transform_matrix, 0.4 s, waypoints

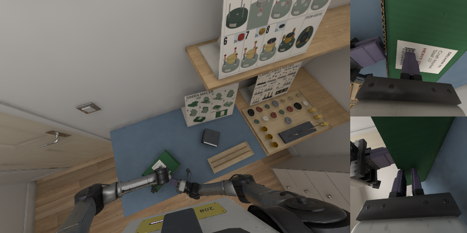R 102 43 60, 50 85 -17, -8 -15 -99, 15. L 161 77 85, 1 1 -100, 82 57 2, 0. Base. Head -12 69. Camera 215 -11 974, 36 -7 -93, -20 -98 0
right matrix: 0.864 -0.084 0.496 0.102 -0.503 -0.148 0.852 0.043 0.002 -0.985 -0.171 0.060; gripper: 0.015
left matrix: -0.573 0.819 0.015 0.161 0.819 0.573 0.010 0.077 0.000 0.018 -1.000 0.085; gripper: 0.000
base: 0.000 0.000 0.000
head: -0.201 1.200

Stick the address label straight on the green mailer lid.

right matrix: 0.864 -0.086 0.495 0.103 -0.503 -0.149 0.851 0.043 0.001 -0.985 -0.172 0.060; gripper: 0.014
left matrix: -0.574 0.819 0.002 0.144 0.819 0.574 0.005 0.067 0.003 0.004 -1.000 0.081
